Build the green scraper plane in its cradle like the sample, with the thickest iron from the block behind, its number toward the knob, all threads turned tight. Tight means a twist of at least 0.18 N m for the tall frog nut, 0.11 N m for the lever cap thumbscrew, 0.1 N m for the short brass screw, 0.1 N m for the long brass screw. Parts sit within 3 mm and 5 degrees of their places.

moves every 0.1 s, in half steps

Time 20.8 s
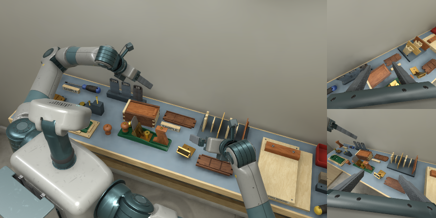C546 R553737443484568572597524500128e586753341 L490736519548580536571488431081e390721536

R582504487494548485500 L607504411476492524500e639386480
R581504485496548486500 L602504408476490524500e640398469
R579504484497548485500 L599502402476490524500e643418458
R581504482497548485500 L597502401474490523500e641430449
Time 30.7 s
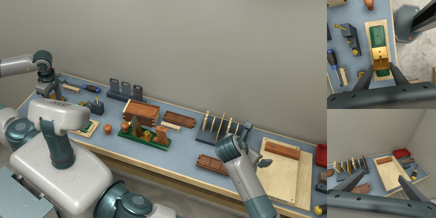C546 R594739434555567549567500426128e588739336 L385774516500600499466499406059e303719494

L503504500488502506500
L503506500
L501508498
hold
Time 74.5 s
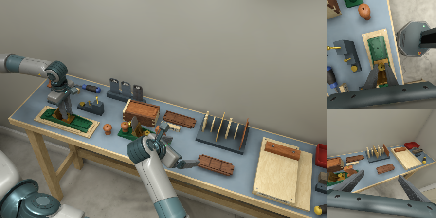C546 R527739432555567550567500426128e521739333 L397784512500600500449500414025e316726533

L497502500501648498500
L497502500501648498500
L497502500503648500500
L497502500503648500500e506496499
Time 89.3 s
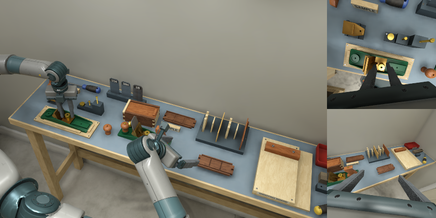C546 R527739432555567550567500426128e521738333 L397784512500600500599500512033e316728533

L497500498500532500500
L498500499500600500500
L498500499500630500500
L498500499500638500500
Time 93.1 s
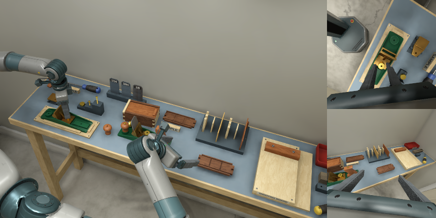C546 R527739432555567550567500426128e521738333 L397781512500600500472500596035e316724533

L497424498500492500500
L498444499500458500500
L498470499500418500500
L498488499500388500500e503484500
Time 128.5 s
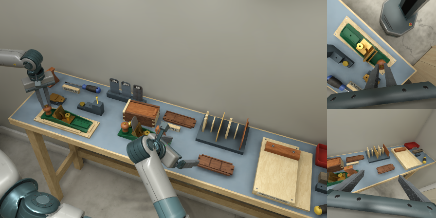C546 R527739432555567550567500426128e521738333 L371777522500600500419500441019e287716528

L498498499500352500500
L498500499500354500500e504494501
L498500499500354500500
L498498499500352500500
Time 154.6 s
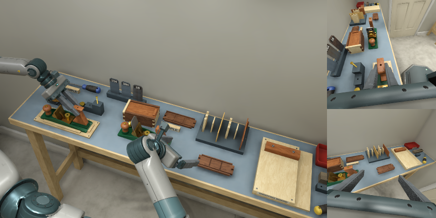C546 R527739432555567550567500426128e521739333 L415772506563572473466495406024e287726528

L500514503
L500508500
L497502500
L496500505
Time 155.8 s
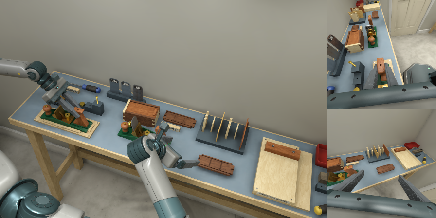C546 R527739432555567550567500426128e521739333 L415775506563574476466499406024e287727528

L500500497
hold
L500500497
hold
L500500497
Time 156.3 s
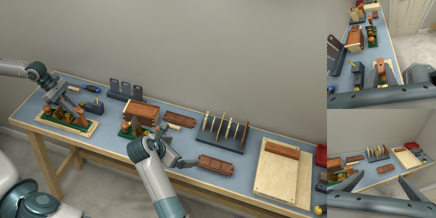C546 R527739432555567550567500426128e521738333 L415775506563574477466500406024e287726528

hold
hold
L500500497500500500518
hold
hold
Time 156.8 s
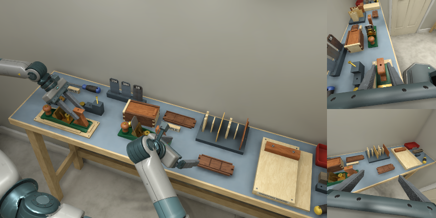C546 R527739432555567550567500426128e521738333 L415775506563574477466500406042e288726528

hold
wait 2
L498462499
L500426500
L503394505499496504500
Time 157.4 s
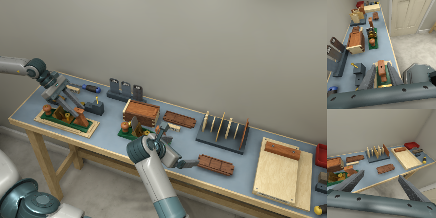C546 R527739432555567550567500426128e521738333 L415769506563574477466500406042e288725528

L507390511497490513500e537436512
L512410520494484523500e559432516
L519436528493478531486e570434518
L522464533494474533500
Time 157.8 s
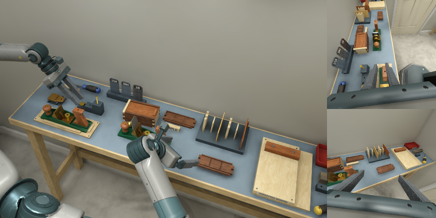C546 R527739432555567550567500426128e521738333 L417755509555581480475493403028e295714530

L522482536495470535500
L521494537497468536500
L521500537497468536500
L521502537497468536500
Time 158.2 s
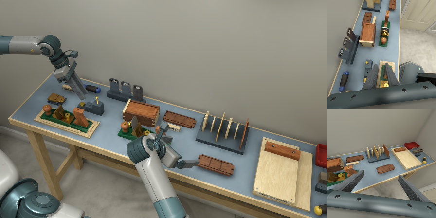C546 R527739432555567550567500426128e521738333 L421754515543589486492488401028e308707532

L521502537498468534500
L521502537501468534500
L521500537504466534500
L520500536504466534500
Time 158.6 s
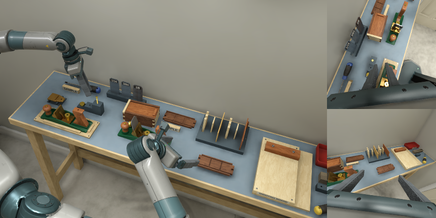C546 R527739432555567550567500426128e521738333 L425754521526596491512487402028e323700532

L520500536505466532500
L518502538505466532500
L518508538506466531500
L516524531507472526500
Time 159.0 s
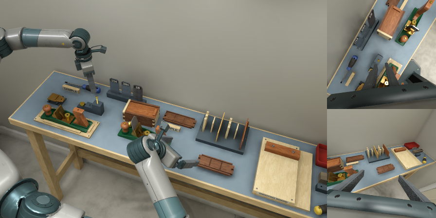C546 R528739432555567550567500426128e521738333 L429755528507600497535495406028e337695530

L512540523507478521500
L504538514
hold
L496508502502498501500
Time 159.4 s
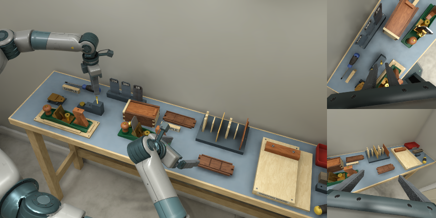C546 R528739432555567550567500426128e521738333 L430761531500600500542500409028e345696528

hold
hold
hold
L500516500e503504500
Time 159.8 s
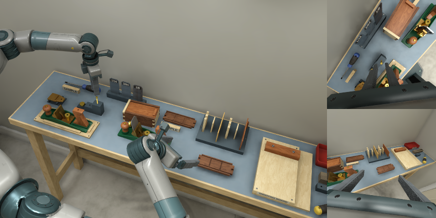C546 R528739432555567550567500426128e521738333 L430761530500600500542500409028e345696528

L500532500
L498540499
L497536500
L497528500
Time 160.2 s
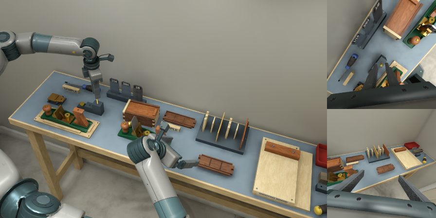C546 R528739432555567550567500426128e521738333 L431767531500600500542500409028e345698529

L497524500
hold
hold
hold
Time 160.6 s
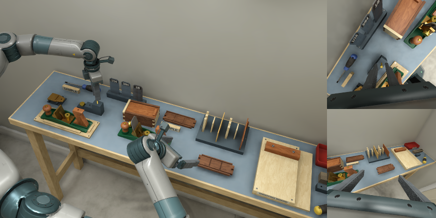C546 R528739432555567550567500426128e521738333 L431770531500600500542500409028e345700529

L497500498500500500472
hold
hold
hold
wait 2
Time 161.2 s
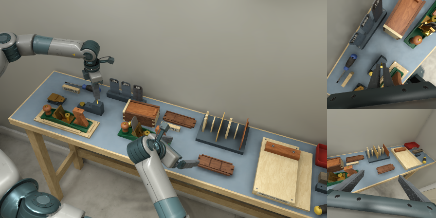C546 R528739432555567550567500426128e521738333 L431770530500600500542500409010e345700529

L497462500
L497424500
L497390500
L497380498500498500500
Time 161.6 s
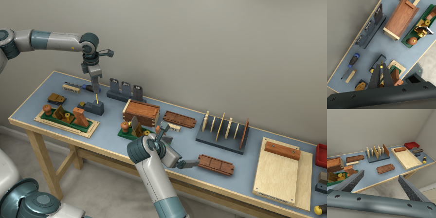C546 R528739432555567550567500426128e521738333 L431759531500600500542500409010e345696528

L494376495500494500500
L492380491500486500500
L485404483500472500500
L482432478500462500500
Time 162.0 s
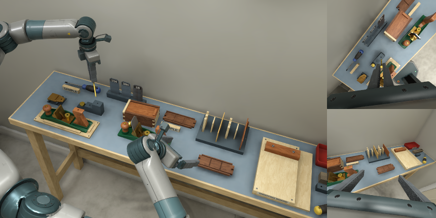C546 R528739432555567550567500426128e521738333 L430741529500600500551500414010e345686525

L479462475500454500500
L477482474500452500500e484476495
L478492473500450500500
L478494473500450500500
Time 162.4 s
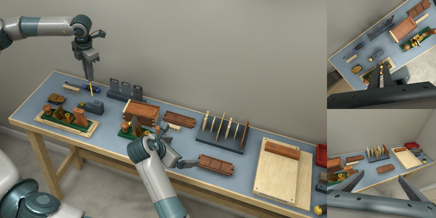C546 R528739432555567550567500426128e521738333 L427737525500600500572500431010e342681524

L477494471498450499500
L477494471498450499500
L477496471498450499500
L478496473500450500500
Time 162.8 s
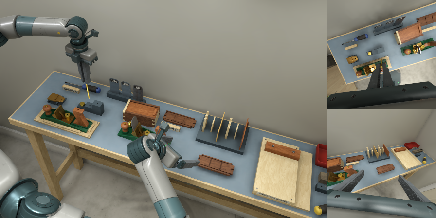C546 R528739432555567550567500426128e521738333 L424737521500600500587500451010e339679524

L478496473499450502500
L478496473499450502500
L478496473499450502500
L477494474500450500500
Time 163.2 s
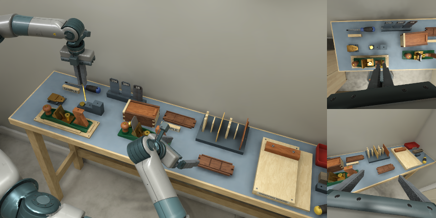C546 R528739432555567550567500426128e521738333 L420736516500600500598500481010e336676524

L477494471500452500500
L477494471500450500500
L478496473500450500500
L478496473500450500500
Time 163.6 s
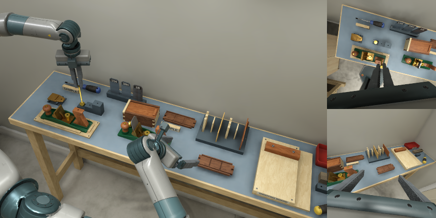C546 R528739432555567550567500426128e521738333 L417736512500600500600500509010e333673523

L478496473498450499500e483478492
L478498473498452499500
L480508477500456500500
L482520478500464500500
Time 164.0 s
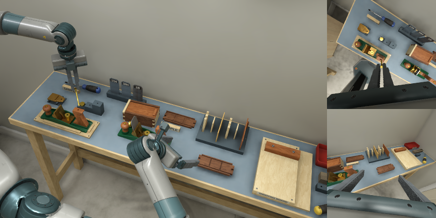C546 R527739432555567550567500426128e521738333 L415736508500600500595500532010e330670521

L487520487500476500500
hold
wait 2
L497498498
hold
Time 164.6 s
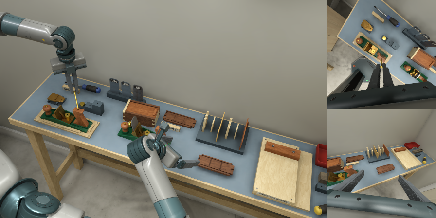C546 R528739432555567550567500426128e521738333 L413739506500600500591500542010e329670521

L496504499
L496512499
L494518501
L494518501
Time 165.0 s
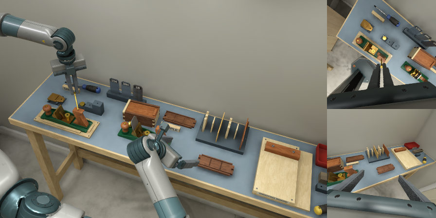C546 R528739432555567550567500426128e521738333 L413741506500600500591500542010e329671522

L496514499
hold
hold
L497500500
hold
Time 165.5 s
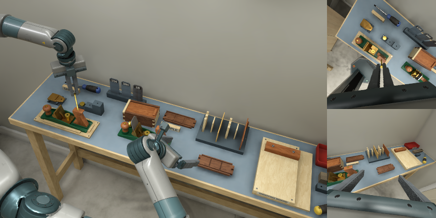C546 R528739432555567550567500426128e521738333 L413742506500600500591500542010e329671522

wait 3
L496498499
hold
hold
L497530498
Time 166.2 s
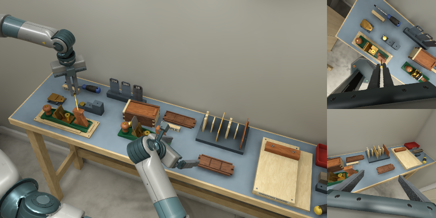C546 R528739432555567550567500426128e521738333 L413742506500600500591500542010e329672522

L497560498
L497588498
L497592500
L498588499
